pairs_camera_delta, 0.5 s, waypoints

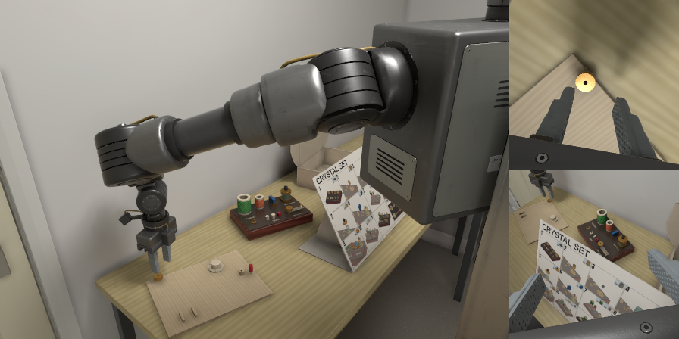R 412 -181 1099, -82 51 24, -8 -54 84, 110. L -253 253 1027, 0 90 43, 39 -40 83, 42. Base. Camera 709, -3 -91 -42

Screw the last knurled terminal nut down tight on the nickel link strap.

R: position x=+0 y=+0 z=+0 | L: position x=-15 y=+9 z=-5 rotation rx=-1.0 ry=-4.1 rz=-4.0 grip=+2
